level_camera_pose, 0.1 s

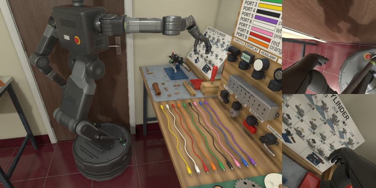R 415 441 1230, 2 97 -23, 99 1 14, 61, tips 15 11 124, 21 86 126, 4 86 125, -12 86 122, -28 88 109. L -603 953 1264, 38 83 -41, 71 -54 -45, 96, tips 15 12 123, 21 -106 124, 4 -106 125, -13 -107 122, -28 -104 102. Base. Camera 1484, 0 54 84, 100 0 0
R604610558502597477599501514061t500500500i500500500m500500500r500500500l500500500 L349738566538583459571446455096t500500500i500500500m500500500r500500500l500500500 B500500500

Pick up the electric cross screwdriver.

R614607545504594467599501513062t500498500i500499500m500499500
